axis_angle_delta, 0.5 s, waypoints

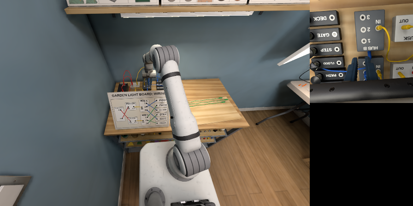R 688 141 133, -10 0 -100, 1 100 0, 16. Base. Camera -3 145 772, 59 -4 -80, -7 -100 0

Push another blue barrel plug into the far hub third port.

position: 1.1 2.7 -2.9; rotation: 0.18 -0.42 0.89 1.8
base: 0.0 0.0 0.0
